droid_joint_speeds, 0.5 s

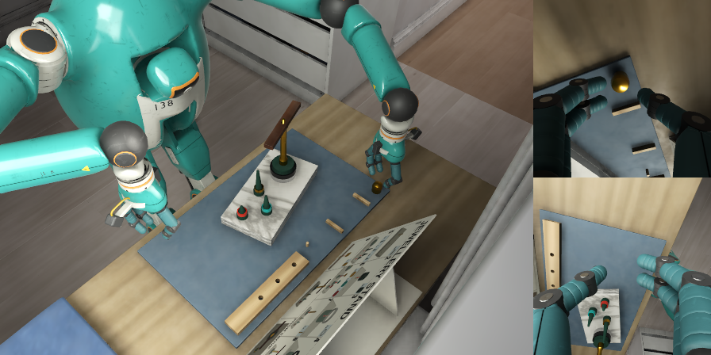R joints 80 81 -58 119 97 -91 -139, 403 -273 223, 0 0 -100, -96 -28 0, 32, tips 0 -25 145, 12 24 147, -12 24 146. L joints 84 47 -77 60 -91 77 7, 597 249 72, 0 0 -100, 92 -40 0, 33, tips 0 26 145, 12 -25 147, -12 -24 146. Torso joints 469. Base. Camera 915 -479 980, -45 45 -77, 73 69 -2

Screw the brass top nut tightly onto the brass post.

[0.00, 0.00, 0.00, 0.00, 0.00, 0.00, 0.00, 0.74, 0.000, 0.000, 0.000, 0.000, 0.000, 0.000, 0.000, 0.000, 0.000, -0.07, -0.06, -0.02, -0.06, -0.04, -0.09, -0.01, 0.74, 0.000, 0.000, 0.000, 0.000, 0.000, 0.000, 0.000, 0.000, 0.000, 0.000, 0.000, 0.000, 0.000]
